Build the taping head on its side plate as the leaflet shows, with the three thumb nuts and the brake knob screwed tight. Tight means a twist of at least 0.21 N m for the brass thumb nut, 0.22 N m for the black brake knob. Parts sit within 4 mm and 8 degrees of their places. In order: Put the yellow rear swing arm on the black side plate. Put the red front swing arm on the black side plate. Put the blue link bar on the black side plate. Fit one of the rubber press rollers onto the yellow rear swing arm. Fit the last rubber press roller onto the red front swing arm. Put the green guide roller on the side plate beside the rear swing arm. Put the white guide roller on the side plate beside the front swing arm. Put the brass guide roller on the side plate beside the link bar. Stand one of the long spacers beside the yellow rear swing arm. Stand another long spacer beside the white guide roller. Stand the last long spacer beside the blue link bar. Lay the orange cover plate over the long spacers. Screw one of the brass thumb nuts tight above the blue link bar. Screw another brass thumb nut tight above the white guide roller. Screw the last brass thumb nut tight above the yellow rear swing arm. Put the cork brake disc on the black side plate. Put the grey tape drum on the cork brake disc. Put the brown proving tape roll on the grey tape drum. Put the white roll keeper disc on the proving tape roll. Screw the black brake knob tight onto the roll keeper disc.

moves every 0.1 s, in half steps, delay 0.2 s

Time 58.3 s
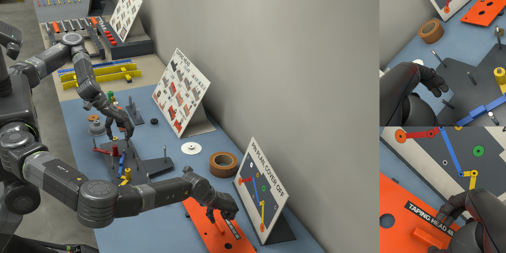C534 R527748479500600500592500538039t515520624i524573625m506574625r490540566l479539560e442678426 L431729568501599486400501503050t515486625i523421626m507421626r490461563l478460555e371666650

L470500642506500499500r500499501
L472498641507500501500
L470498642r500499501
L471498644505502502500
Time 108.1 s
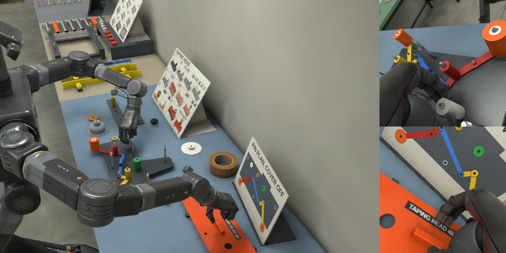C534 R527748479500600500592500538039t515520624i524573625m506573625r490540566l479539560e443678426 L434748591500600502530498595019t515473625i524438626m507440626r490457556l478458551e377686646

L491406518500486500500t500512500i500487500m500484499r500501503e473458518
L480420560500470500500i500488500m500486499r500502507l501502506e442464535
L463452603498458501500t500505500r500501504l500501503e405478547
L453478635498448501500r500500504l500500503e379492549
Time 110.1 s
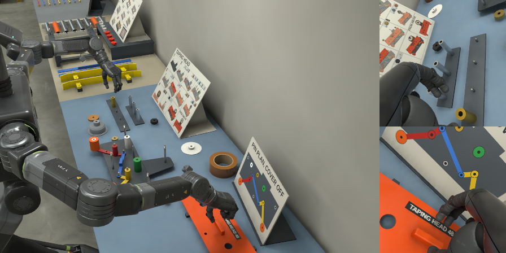C534 R527748479500600500592500538039t515520624i524573625m506573625r490540566l479539560e443678426 L403738684500600500416500555047t515484624i524422626m507422625r490460566l479461560e322678659

L499506498
hold
hold
hold
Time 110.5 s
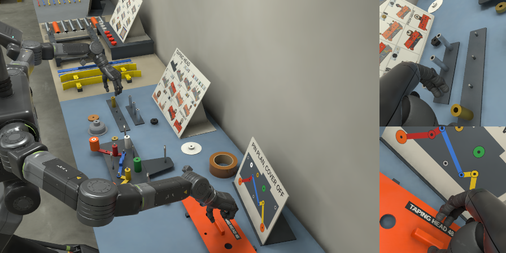C534 R527748479500600500592500538039t515520624i524573625m506573625r490540566l479539560e443678426 L403742685500600500416500554047t515484624i524422626m507422625r490460566l479461560e322679659

hold
L501496497
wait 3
L498518496t500497500i500503500m500502500
L497538495t500495500i500505500m500505500
L495548496501500502500i500505500
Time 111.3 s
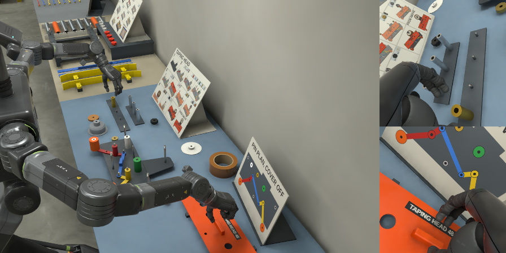C534 R527748479500600500592500538039t515520624i524573625m506573625r490540566l479539560e443678426 L403742685500600500416500554047t515484624i524422626m507422625r490460566l479461560e322679659

L497540499t500496500i500506500m500505500
L499530498t500496500i500506500m500505500e513502502
L499520498t500496500i500506500
L499510498t500496500i500506500m500505500
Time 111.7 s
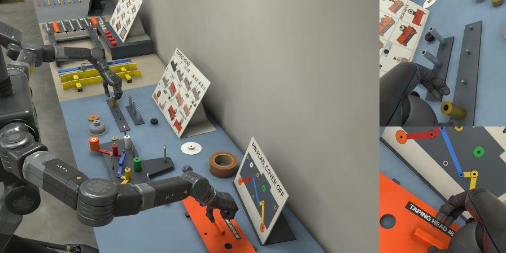C534 R527748479500600500592500538039t515520624i524573625m506573625r490540566l479539560e443678426 L402750684499600500416500554037t515480624i524428626m507427625r490460566l479461560e323681659

Lt500496500i500506500m500504500
Lt500496500i500506500m500505500
Lt500496500i500506500m500505500
Lt499496500i500506500m500505500
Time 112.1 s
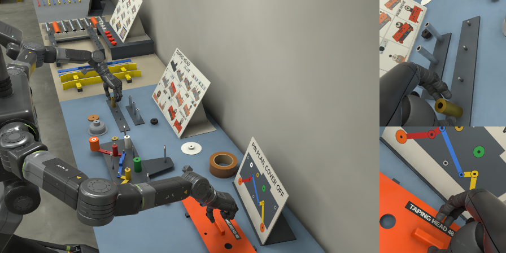C534 R527748479500600500592500538039t515520624i524573625m506573625r490540566l479539560e443678427 L403753684499600500416500554025t515475624i524436626m507433625r490460566l479461560e324681659

Lt499495500i499507499m500505500
Lt500495500i499502499m500505500
Lt500498500i499502500m500501500
Lt501492498i499505499m499502499r500500499l500500499
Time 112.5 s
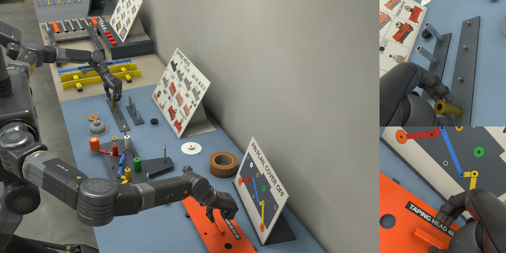C534 R527748479500600500592500538039t515520624i524573625m506573625r490540566l479539560e443678427 L403753684500600500416500554016t515471624i524442626m507438625r490460566l479461560e324681659

Lt502486495i499509497m499505497r500500497l500500497
Lt501488496i499508497l501500497
Lt501487496i498508497m500508497r500500497
Lt501488497i498507498r500500497l501499497
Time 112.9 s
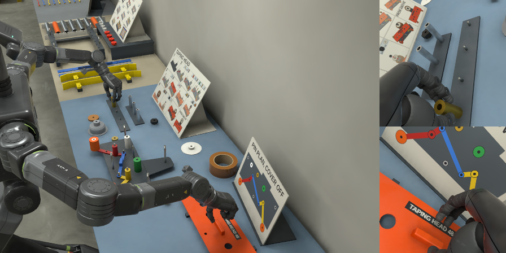C534 R527748479500600500592500538039t515520624i524573625m506573625r490540566l479539560e443678427 L402753684500600500416500554012t515469624i524444626m506439625r490460565l479461558e324681659

L499486498
L499470498m500507497r500500497l500500498
L500446500r500500497l500500498
L499426498
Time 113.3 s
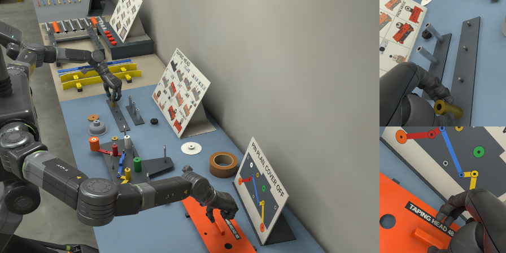C534 R527748479500600500592500538039t515520624i524573625m506574625r490540566l479539560e443678427 L402752684499600500416500554012t515469624i524445626m506440625r491460561l479460555e324681659

L499406494500504500500t501485496m500508497r500499498l500499498
L501388488500512500500t502483495i498508497
L512388462500522500500t502482494i498509497m499509496l500499499
L526406425500530500500r499499499l500499499
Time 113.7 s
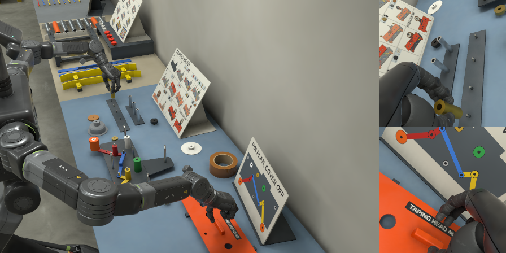C534 R527748479500600500592500538039t515520624i524573625m506573625r490540566l479539560e443678427 L402740684500600500416500554012t515469624i524445626m506440625r491460558l479460553e321678659

L540438391500534500500m499510495
L546468372500534500500r499499499l500499499e525490505
L545490366498534501500e531490504
L546496363498534501500
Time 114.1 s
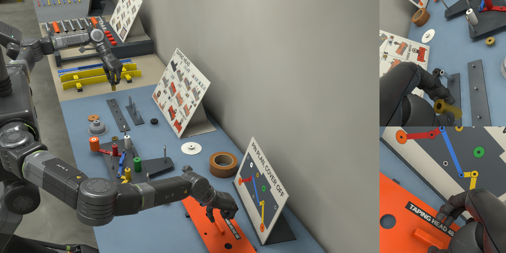C534 R527748479500600500592500538039t515520624i524573625m506573625r490540566l479539560e443678427 L408721668500600501429500571010t515468624i524445626m505440625r490459557l478459551e322675659

L546498363500534500500r500498499
L546498363499536498500
L546498363497536499500e572494499
L548496362497534499500
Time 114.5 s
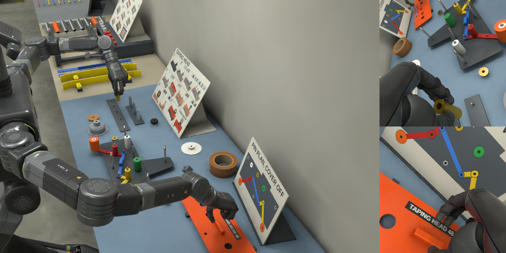C534 R527748479500600500592500538039t515520624i524573625m506573625r490540566l479539560e443678427 L418721641500600501448499585010t515468624i524445626m505440625r490457556l478458551e330674659

L547496365500534500500
L546498363500534500500
L545498366499534498500e603496473
L543498371499532498500e603494464
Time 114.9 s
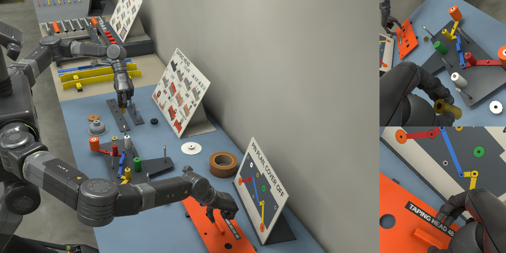C534 R527748479500600500592500538039t515520624i524573625m506573625r490540566l479539560e443678426 L428721614500600501470499595010t515468624i524445626m505440625r490457555l478458551e347673658

Re501498502 L539496380499530498500e602496458
L536496391497528499500e597498452
L530504406498524501500
L525506419499520498500
